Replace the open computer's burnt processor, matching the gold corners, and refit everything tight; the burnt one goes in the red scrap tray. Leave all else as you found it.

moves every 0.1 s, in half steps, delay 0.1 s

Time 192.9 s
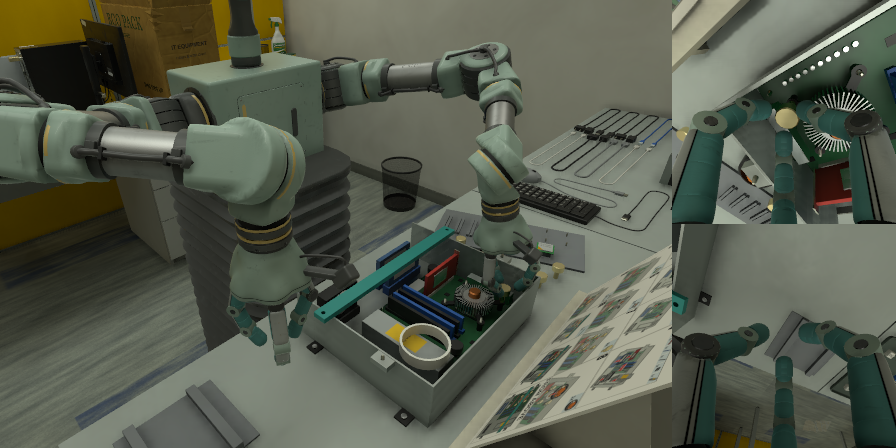C531 R484599350500600500429500429032t500476646i521512647m479512647e414534360 L579627411521598497422515440027t500521646i519489647m481489647e577546479

L501498503529636496500i501500500
L502504501529636494500
L501508503529634494500
L501510503529632496500
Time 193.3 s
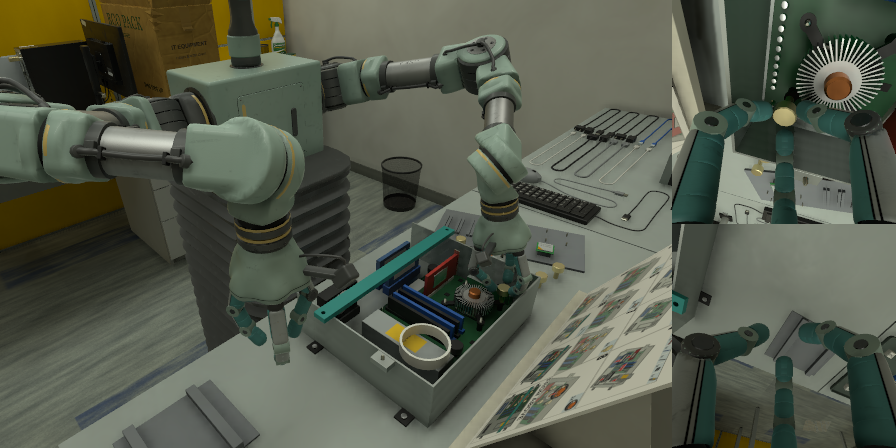C531 R484599350500600500429500429032t500476646i521512647m479512647e414534360 L579627411521598496404521518025t500521646i518489647m483491646e575543478

L500508504521598497500
L501502503512556499500
hold
hold
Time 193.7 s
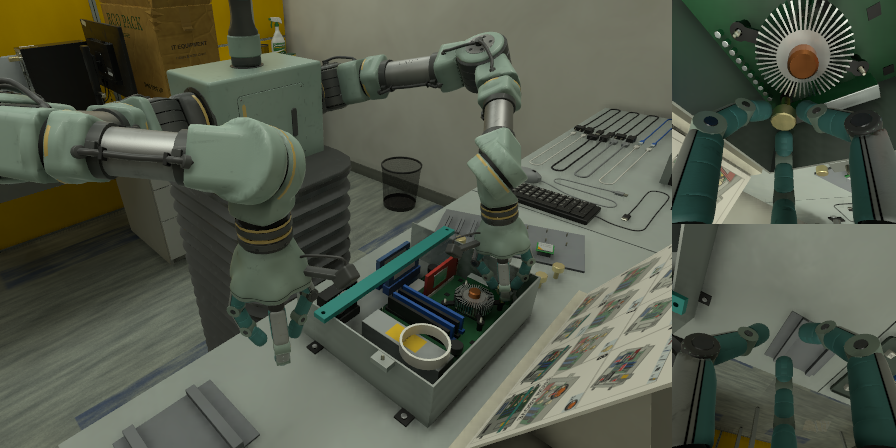C531 R484599350500600500429500429032t500476646i521512647m479512647e414534360 L579629411521598497433517573027t500521646i518489647m482489647e575541477

hold
Lt500498500i498501500m502501500
Lt500496500i496503500m504503500
Lt500496500i496503500
Lt500501500i498501500m504503500
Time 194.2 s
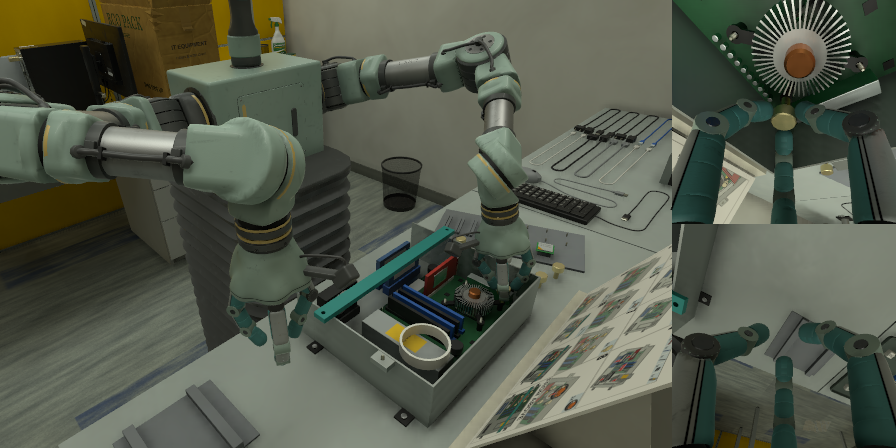C531 R484599350500600500429500429032t500476646i521512647m479512647e414534360 L579629410521598497435517574023t500520647i517490647m484491647e575541477

Lt500501500i500500499m502501500
Lt500494497i492505496m507504496
Lt500487495i484509492m514508492
Lt500487495i484509492m515508492
L498498504500498500500
L500498504493464501500m514508492
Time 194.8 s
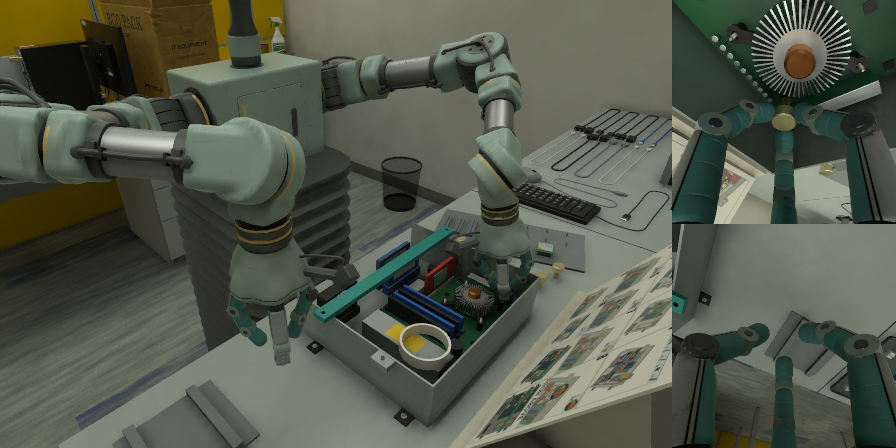C531 R484599350500600500429500429032t500476646i521512647m479512647e414534360 L579629410521598497435516574019t500518646i515491646m486492646e575542477

L500498504483420503500i485509492
L500498504474384503500e509526504
L499498502471370504500
L499498502470366503500
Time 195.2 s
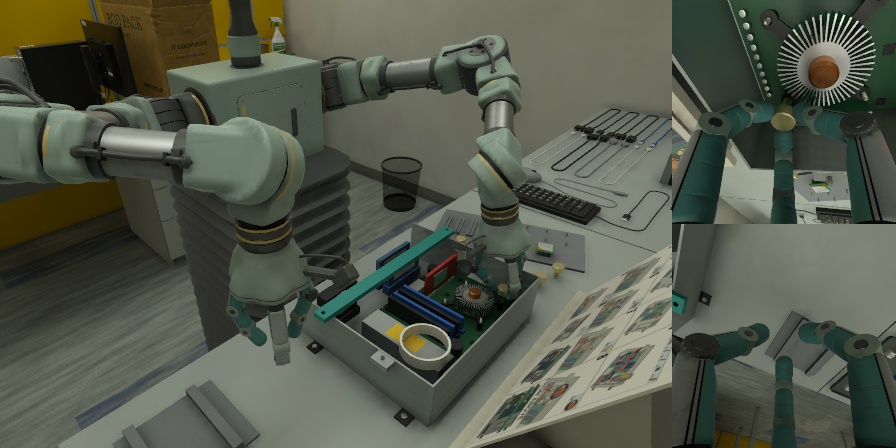C531 R484599350500600500429500429032t500476646i521512647m479512647e414534360 L579629411521598497409521535019t500518646i516491647m487492646e575543477

L501498503470366503500i483509491m512508493
L502498501470364503500t500488495i481510489m514509492
L502498501470364503500t500486494i479510488m515511491
L502496501470364503500t500485492i476511485m516511490
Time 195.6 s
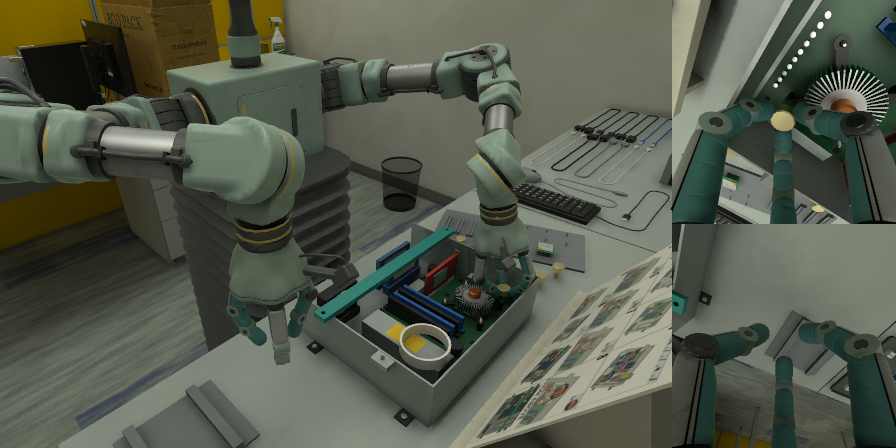C531 R484599350500600500429500429032t500476646i521512647m479512647e414534360 L579629411521598497412517455018t500518646i517491647m488492645e577547478

L504496502470364503500
L504496502470366503500
L504496500470364503500m515510491
L504496500468364502500
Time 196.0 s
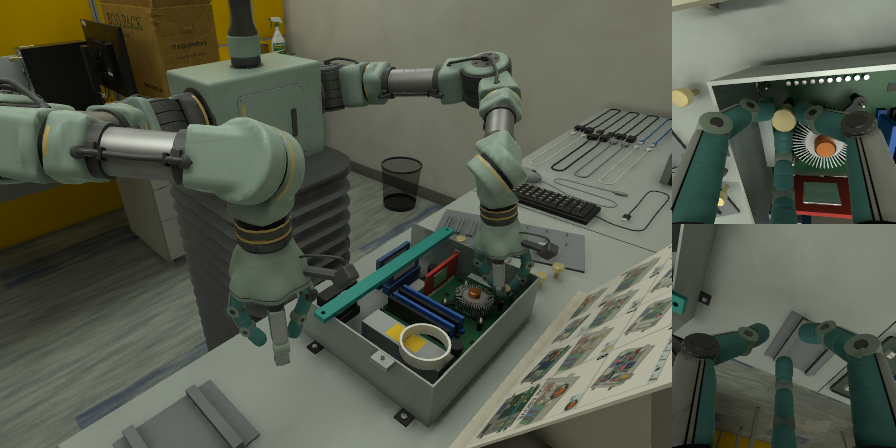C531 R484599350500600500429500429032t500476646i521512647m479512647e414534360 L579629411520598498472503404018t500518646i516492647m488493644e578550479

L505496503469364501500t500484492m514510492
L505496503471364502500
L505496503471364502500
L505496503470364503500t500483491m515508493
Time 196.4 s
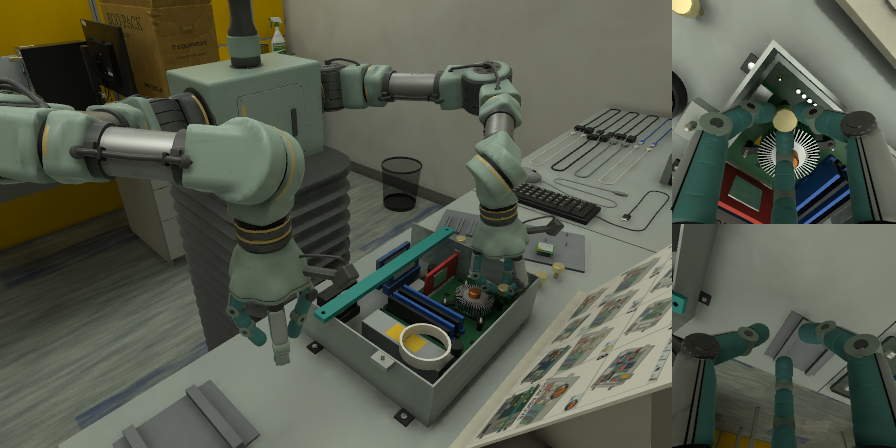C531 R484599350500600500429500429032t500476646i521512647m479512647e414534360 L578629411520598497550487414018t500519647i515492646m487494644e579555480

L505496503468364502500
L505496503471364502500i480511488
L505496504471364502500
L505498504471364502500i482513488m518508492
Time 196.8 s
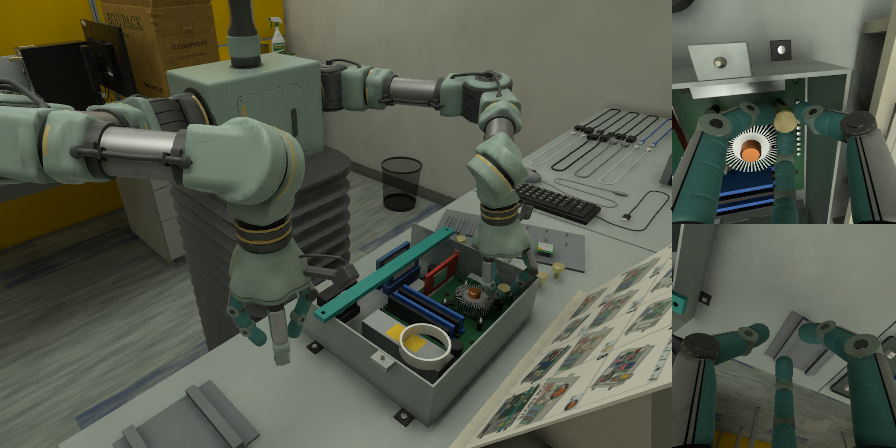C531 R484599350500600500429500429032t500476646i521512647m479512647e414534360 L579629410520598497596480480018t500518646i513490645m485493645e580560481

L505498504471364502500
L503498504470364503500i483514489m520509490
L505498504470364503500
L505498504470366503500
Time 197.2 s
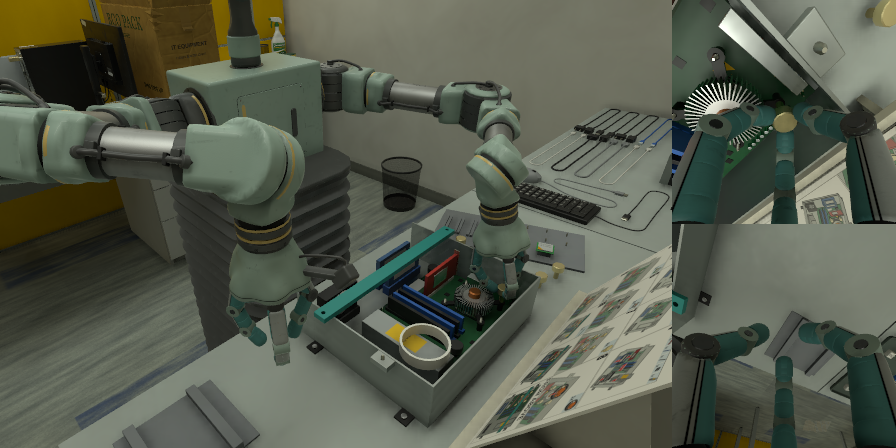C531 R484599350500600500429500429032t500476646i521512647m479512647e414534360 L579629410520598497580485559018t500518646i513490645m485492647e580565482

L504498506472368502500
L504498506479400501500
L502498505488444501500
hold
